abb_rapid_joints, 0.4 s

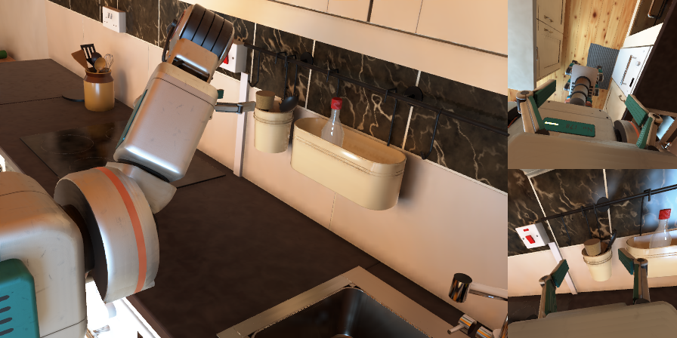R joints -19 143 -20 106 -158 90 107, 457 -829 358, 11 -99 -9, -99 -11 0, 110. L joints 139 2 -85 79 -89 130 -142, 339 -48 450, 0 0 -100, 0 -100 0, 144. Torso joints 335. Camera -613 28 784, 68 -60 -41, -63 -77 9
T_ROB_R: MoveAbsJ [-19.1,143.1,-20.0,105.6,-158.2,90.3,106.8], vmax, fine, tool0;
T_ROB_R: g_MoveTo 110.3;
T_ROB_L: MoveAbsJ [138.7,2.0,-84.9,78.7,-89.3,129.7,-141.9], vmax, fine, tool0;
T_ROB_L: g_MoveTo 144.0;
Set_torso [335.1];

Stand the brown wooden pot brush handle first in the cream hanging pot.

Stop;
